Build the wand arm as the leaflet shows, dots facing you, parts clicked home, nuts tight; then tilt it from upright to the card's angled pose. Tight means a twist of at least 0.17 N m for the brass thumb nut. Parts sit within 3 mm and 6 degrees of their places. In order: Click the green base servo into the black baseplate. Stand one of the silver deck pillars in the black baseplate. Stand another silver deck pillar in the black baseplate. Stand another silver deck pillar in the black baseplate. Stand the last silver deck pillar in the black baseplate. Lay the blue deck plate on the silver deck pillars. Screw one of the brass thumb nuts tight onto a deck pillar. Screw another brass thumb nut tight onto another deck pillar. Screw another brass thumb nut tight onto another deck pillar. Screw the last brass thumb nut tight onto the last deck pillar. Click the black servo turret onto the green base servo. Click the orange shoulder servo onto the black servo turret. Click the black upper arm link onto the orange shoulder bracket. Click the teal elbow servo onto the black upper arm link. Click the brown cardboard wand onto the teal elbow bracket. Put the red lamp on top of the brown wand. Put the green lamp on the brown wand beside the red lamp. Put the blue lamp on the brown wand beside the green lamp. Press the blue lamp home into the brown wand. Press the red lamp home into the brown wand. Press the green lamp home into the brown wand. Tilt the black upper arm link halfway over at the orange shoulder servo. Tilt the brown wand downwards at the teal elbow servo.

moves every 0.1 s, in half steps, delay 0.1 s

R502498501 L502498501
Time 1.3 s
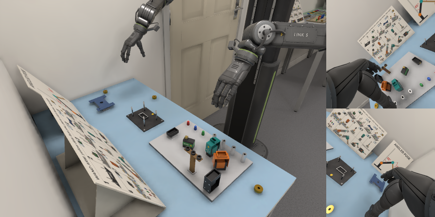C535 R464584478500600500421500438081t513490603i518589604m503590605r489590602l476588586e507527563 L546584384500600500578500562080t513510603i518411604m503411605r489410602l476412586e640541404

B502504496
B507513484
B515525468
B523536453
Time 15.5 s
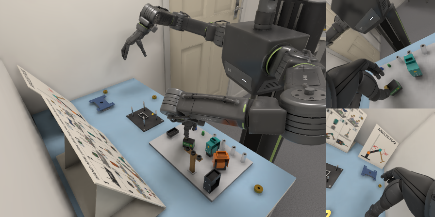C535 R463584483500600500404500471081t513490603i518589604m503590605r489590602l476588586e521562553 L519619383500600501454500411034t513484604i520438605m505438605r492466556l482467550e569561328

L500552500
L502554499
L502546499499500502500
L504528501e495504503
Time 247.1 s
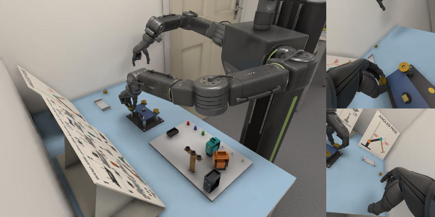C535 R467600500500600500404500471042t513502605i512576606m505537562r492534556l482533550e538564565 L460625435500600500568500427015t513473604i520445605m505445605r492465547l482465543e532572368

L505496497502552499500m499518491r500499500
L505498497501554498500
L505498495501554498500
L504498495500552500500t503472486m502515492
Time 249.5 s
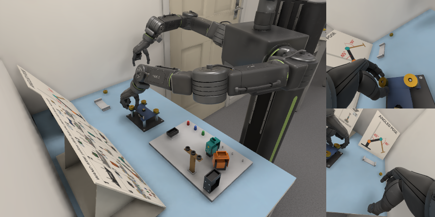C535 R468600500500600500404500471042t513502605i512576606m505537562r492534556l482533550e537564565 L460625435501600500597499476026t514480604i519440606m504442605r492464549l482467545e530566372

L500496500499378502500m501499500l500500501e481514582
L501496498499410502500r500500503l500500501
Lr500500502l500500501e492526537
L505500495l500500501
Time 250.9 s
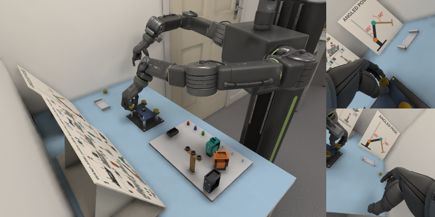C535 R468600500500600500404500471042t513502605i512576606m505537562r492534556l482533550e537563565 L460625435500600500591500540020t513478605i520445606m505445605r492466555l482468550e527567384

L506498502500524500500t504465483i497518492m499515492r500500497l501500498e502494486
L506498500500538500500t506460477i497521490m499519490
L508498500500548500500t507460476i497523490m499520490l501500498
L509496498500552500500r500500498l500500498
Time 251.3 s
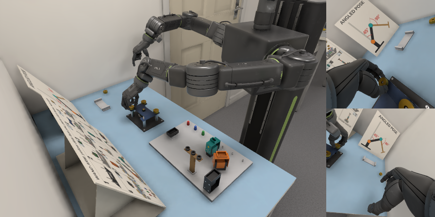C535 R467600500500600500404500471042t513502605i512576606m505537562r492534556l482533550e537563565 L460625436500600500595500531015t512474604i518446605m504446604r492466553l483467548e528567382

L508496500500552500500t505462477i499525489r500500498l500500498e511496461
L506498502502552501500t503465480i497524490m499520490r500500498l500500498e510498465
L506498502502552501500t502469484i498520492m499517492r500500498l500500498
L508498502502554501500t501473488i496517494m499515494r500500498
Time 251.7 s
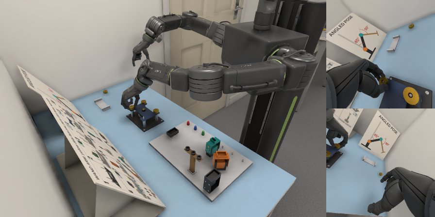C535 R467600500500600500404500471042t513502605i512576606m505537562r492534556l482533550e537564565 L460625435500600500600500503015t514473604i521446605m506445605r492466551l482467546e529566376

L506498502501554498500t503478491i494512496m498513495r500500498l500499498
L506498500501554498500t504483494i495510497m499511496
L505498497500552500500t504485495i498510497m499510496r499499499
L505498497502552501500t504486495i498511496m500511495l500499499
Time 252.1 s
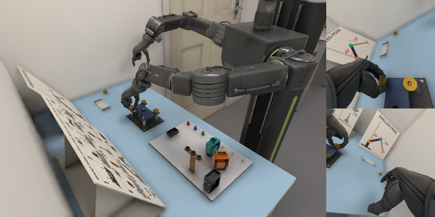C535 R467600500500600500404500471042t513502605i512576606m505537562r492534556l482533550e537564565 L461625436500600500596500473015t511473604i520446606m505444605r492466548l482466544e531567371

L505498497502552501500t503485495i498512496m500512495r500499499
L505498497502554501500t502480492i497515494m500514494r500499499
L505498497500554500500t503473488i497518493m500517493r500499499
L505498497500552500500t503471486i497519492m500517492
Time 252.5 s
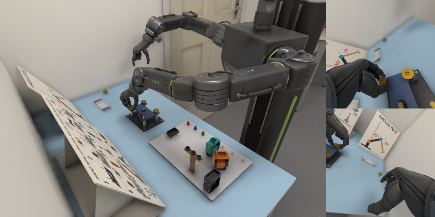C535 R467600500500600500404500471042t513502605i512576606m505537562r492534556l482533550e537564565 L460625435500600500585500447015t514473604i520446606m504445605r492465547l482465543e532570368

L505498497500552500500t503470485i497519492
L505498497501552498500t503471486m500518491
L505498497501554498500t502472487m500517492e497526520
L505498497502554501500t502473488i496518493m500516492
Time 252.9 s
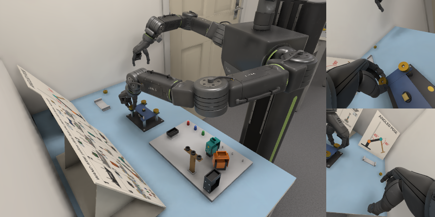C535 R467600500500600500404500471042t513502605i512576606m505537562r492534556l482533550e537564565 L460625435500600500566500425015t514473604i521446605m504445605r492464547l482465543e532574369

L505498497502554501500t501475489i496517494m500515493
L505498495500554500500t501477490i497516494
L504498495500554500500t500479491i498516494m501513494
L505498497500544500500t499480492
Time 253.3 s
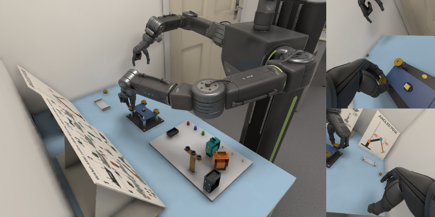C535 R467600500500600500404500471042t513502605i512576606m505537562r492534556l482533550e537564565 L460625435500600501541501409015t515473604i520445606m503446605r492464547l482465543e531578373

L505498497500530500500t498480492
hold
hold
Lt496479491
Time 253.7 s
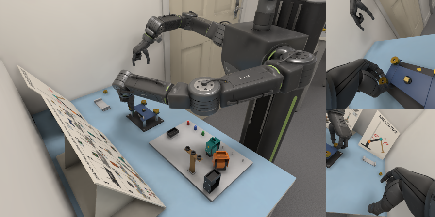C535 R467600500500600500404500471042t513502605i512576606m505537562r492534556l482533550e537564565 L460625435500600501523501403015t516473604i521445606m504446605r492464547l482465543e529579378

hold
Lt497483494i498513496m500510496
L504496499t499494499i499505499m500504499
L501498502t500501500i500499500m500499500
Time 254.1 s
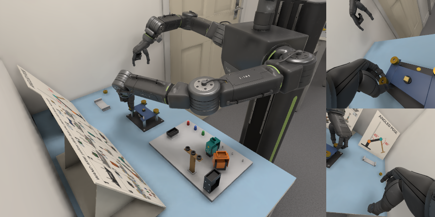C535 R467600500500600500404500471042t513502605i512576606m505537562r492534556l482533550e537564565 L460625435500600501522501402015t516473604i521445606m504446605r492464547l482465543e529579378

Lt500501500i500499500
L501498502501494498500t500502500i500498500m500498500
L502498501500460500500i500498500m500497500e505490468
L502498501498422499500t499503500i500496500m500496500
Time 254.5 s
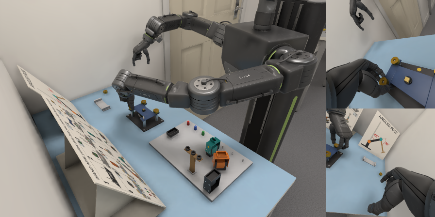C535 R468600500500600500404500471042t513502605i512576606m505537562r492534556l482533550e537564565 L460625435500600501524501403020t516477604i521443606m504444605r492464547l482465543e529579379

L502498499500392500500t499502499m500498500
L506498500502380501500t499502499
L506498502504376501500r500500501l500500501e505428483
L506498502504376501500t498501500i500501499m501500500r500501503l500501503
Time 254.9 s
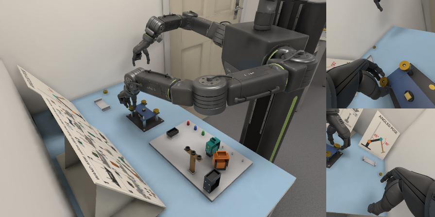C535 R468600500500600500404500471042t513502605i512576606m505537562r492534556l482533550e537564565 L459625435501600499573499431026t516479604i521439606m504442605r492464547l482465543e531573370

L504496501502374501500t498501501m501499500
L502496501502374501500t498501501i499501500r500501505l500501504
L500496500499372502500e480488578
L500496500499378502500t499500500r500500503l500500503e481510584
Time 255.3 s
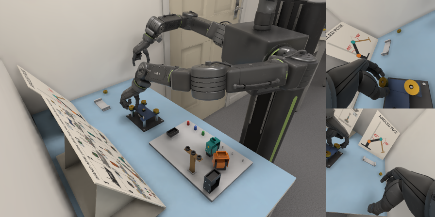C535 R468600500500600500404500471042t513502605i512576606m505537562r492534556l482533550e537564565 L460625435501600501600499493027t514480605i520440605m505441605r492466552l482467547e530564374

L501496498498410501500r500500502e486522567
Lr500500502
Ll501500501e498520514
hold
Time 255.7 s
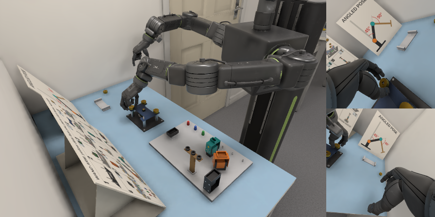C535 R467600500500600500404500471042t513502605i512576606m505537562r492534556l482533550e537564565 L460625435500600501592500539027t513480604i520441606m505441605r492466554l482467549e527566384

L505500497500498500500
Ll500501501
L502498499r500501501
L502498499
Lt500495500i500506500m500505500
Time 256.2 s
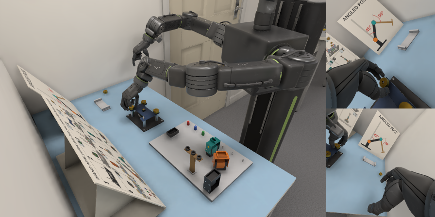C535 R467600500500600500404500471042t513502605i512576606m505537562r492534556l482533550e537564565 L460625435500600500591500541027t513480604i520441606m505441605r492466555l482467550e527568384

hold
Li500507500
Lt500499500i500502500m501500500
Lt501483494i499509496m500507497r500499498l500499499
Lt504467485i497517493m500514493r500500497l501500498
